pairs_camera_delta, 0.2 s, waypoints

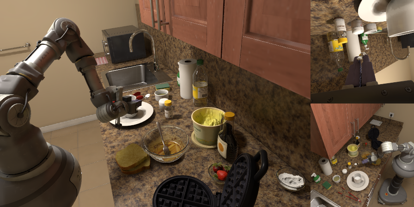R -84 -3 1039, 47 -17 87, -88 -14 45, 7. Camera 667, -10 -87 -49

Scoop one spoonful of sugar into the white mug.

position x=-46 y=-3 z=+38 rotation rx=-0.6 ry=-9.7 rz=-5.3 grip=-7
